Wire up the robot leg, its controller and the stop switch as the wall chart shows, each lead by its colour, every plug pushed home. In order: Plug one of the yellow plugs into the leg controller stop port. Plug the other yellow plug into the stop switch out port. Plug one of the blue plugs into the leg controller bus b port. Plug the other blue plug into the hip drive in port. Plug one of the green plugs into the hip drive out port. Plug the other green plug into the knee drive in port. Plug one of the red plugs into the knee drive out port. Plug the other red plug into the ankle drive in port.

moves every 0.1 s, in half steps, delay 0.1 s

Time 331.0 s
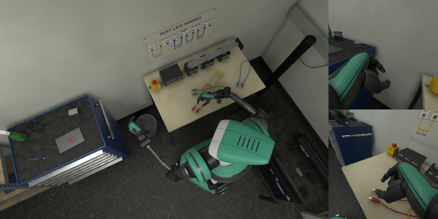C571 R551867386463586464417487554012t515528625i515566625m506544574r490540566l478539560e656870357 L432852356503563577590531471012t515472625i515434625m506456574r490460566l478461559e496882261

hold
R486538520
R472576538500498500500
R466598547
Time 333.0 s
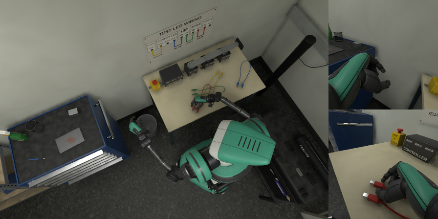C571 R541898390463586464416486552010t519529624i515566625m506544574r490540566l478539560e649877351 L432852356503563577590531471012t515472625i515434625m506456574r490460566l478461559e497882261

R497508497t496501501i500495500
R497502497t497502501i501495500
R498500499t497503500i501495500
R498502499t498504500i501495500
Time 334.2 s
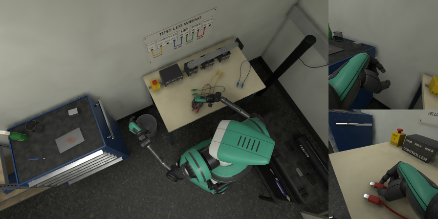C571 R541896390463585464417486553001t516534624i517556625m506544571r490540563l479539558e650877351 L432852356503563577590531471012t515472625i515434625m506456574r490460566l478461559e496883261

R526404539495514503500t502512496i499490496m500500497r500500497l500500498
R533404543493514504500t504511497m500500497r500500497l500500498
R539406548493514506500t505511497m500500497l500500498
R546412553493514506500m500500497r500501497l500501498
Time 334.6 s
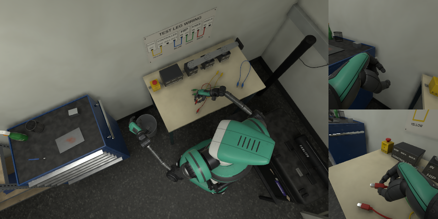C571 R546877398457583465422486561001t515534624i517557625m506544567r490540560l479540555e652873357 L432852356503563577590531471012t515472625i515434625m506456574r490460566l478461559e496882261

R551416557492516508500
R556420560492516508500m500501497l500501498e509480520
R559424564492516508500r499501499
R562428567492518508500t501513496i502488496l500501499
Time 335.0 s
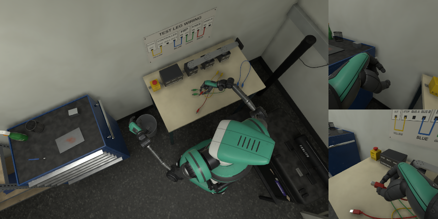C571 R556860409449579466430486570002t517534624i516557625m506544564r490541557l479541552e654868361 L432852356503563577590531471012t515472625i515434625m506456574r490460566l478461559e496883261

R564432569492518508500t501512496i501490496r499501499l500501499
R569434570492518508500r500502499
R569436570492518510500i502489496
R569438572494518510500
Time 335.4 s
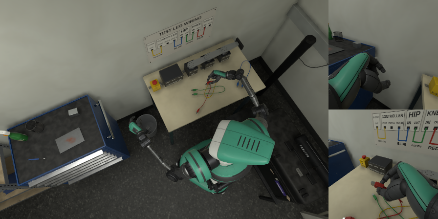C571 R569845423440573468441486579002t517534624i516557625m506545563r490542556l478542551e657863366 L432852356503563577590531471012t515472625i515434625m506456574r490460566l478461559e496883261

R569440572496518507500
R569442572496518507500
R567444570496516507500
R567444570498516507500
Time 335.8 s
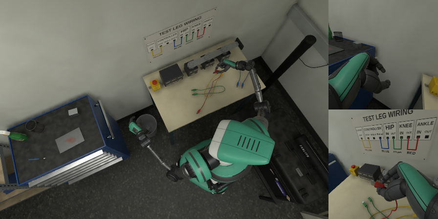C571 R583833438432568473452486587002t517534624i516557625m506545563r490543556l478542551e658856370 L432852356503563577590531471012t515472625i515434625m506456574r490460566l478461559e496883261

R564442569497518505500
R561444565497518505500t501512496i502488496
R558446562497518505500t501515495i502485495
R556448558499518506500t502517494i503483493
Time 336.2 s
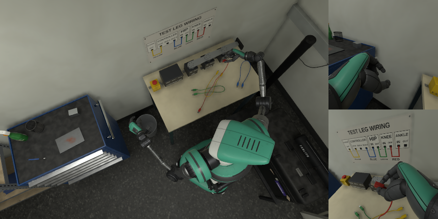C571 R596821452426564479463487592002t517534624i516557625m506545563r490543556l478542551e658847376 L432852356503563577590531471012t515472625i515434625m506456574r490460566l478461559e496883261

R551446557499518506500t502520493i504480492
R548448552499518506500t502522491i504478490
R542452545499516504500t502525490i501476488
R525470527499510502500t504524490i498476488
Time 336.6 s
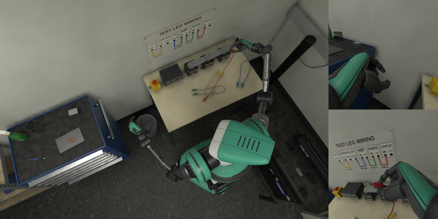C571 R606810464421560487474487596001t516535624i522556626m506545563r490543556l478542551e656837381 L432852356503563577590531471012t515472625i515434625m506456574r490460566l478461559e496883261

R509486510t506524490
R498498500500502500500t506522492i502480491
Rt505514495i501487495
Rt503511496i499490496
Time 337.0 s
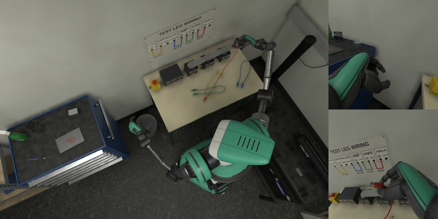C571 R609806468420559490478487597001t517534624i518556625m506545563r490543556l478542551e656833382 L432852356503563577590531471012t515472625i515434625m506456574r490460566l478461559e496883261

Ri499489496
Ri501489496
Rt501511497
hold
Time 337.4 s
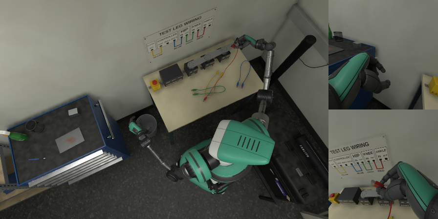C571 R609806468420559490479487597002t519534624i516557625m506545563r490543556l478542551e656834382 L432852356503563577590531471012t515472625i515434625m506456574r490460566l478461559e496883261

hold
hold
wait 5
Rt500511496
R500498500
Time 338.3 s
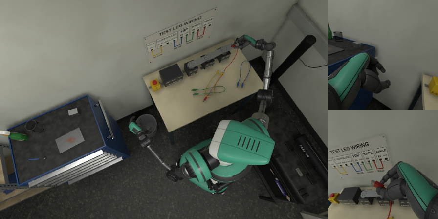C571 R609806468420559490479487597002t519534624i516557625m506545563r490543556l478542551e656834382 L432852356503563577590531471012t515472625i515434625m506456574r490460566l478461559e496883261

R509484510500504502500
R520466524499508504500
R528452530499510506500
R525448527499510506500t499512497
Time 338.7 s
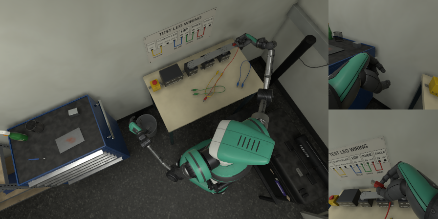C571 R611803470419558492481487597002t519534624i516557625m506545563r490543556l478542551e655831383 L432852356503563577590531471012t515472625i515434625m506456574r490460566l478461559e496883261

R519448518499510504500t499513496i502487495
R511450512499510504500t500512497i502489496
R505452503499508506500t500511497
R497454497499506506500
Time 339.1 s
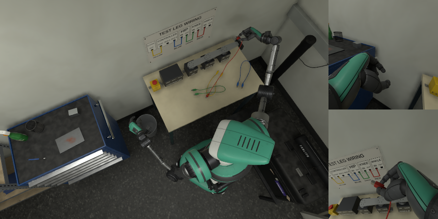C571 R615792474416555497488488599002t518534624i516557625m506545563r490543556l478542551e652822386 L432852356503563577590531471012t515472625i515434625m506456574r490460566l478461559e496883261

R490456486499504504500
R482458478501502504500i501489496
R473462467
R467464459t500512496
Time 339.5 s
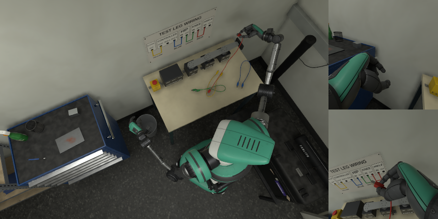C571 R613783472414552499492488599002t518534624i516557625m506545563r490543556l478542551e652820386 L432852356503563577590531471012t515472625i515434625m506456574r490460566l478461559e496883261

R459464450
R453464444499498502500t500515495i502486495
R445464437t501517494i503483493
R441462434t501520493i503481492
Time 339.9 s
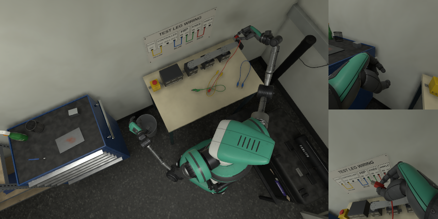C571 R605776463414551500492487599002t517534624i516557625m506545563r490543556l478542551e652822386 L432852356503563577590531471012t515472625i515434625m506456574r490460566l478461559e496883261

R434460434500498502500t501522491i504478490
R430458433t502524490i505476489e489494505
R430460435500496502500t502524490
R436462440499496502500
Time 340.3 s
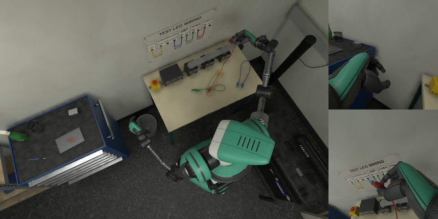C571 R592768449414550499492487599001t517535624i516557625m506545563r490543556l478542551e650823386 L432852356503563577590531471012t515472625i515434625m506456574r490460566l478461559e496883261

R444468450499494502500
R457474461
R474484478500496500500t502523491
R489492490t500515495i503483494
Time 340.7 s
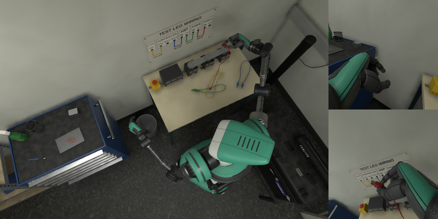C571 R580762438413549497489488599001t517535624i516557625m506545563r490543556l478542551e646820388 L432852356503563577590531471012t515472625i515434625m506456574r490460566l478461559e496883261

Rt500510497i502489496
hold
hold
hold
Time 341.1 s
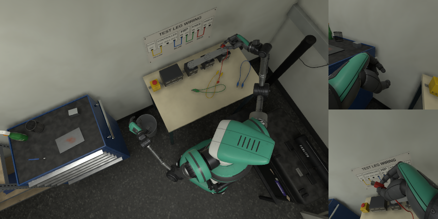C571 R579761437413549496488488599002t517534624i516557626m506545563r490543556l478542551e645820388 L432852356503563577590531471012t515472625i515434625m506456574r490460566l478461559e496883261

hold
hold
hold
hold
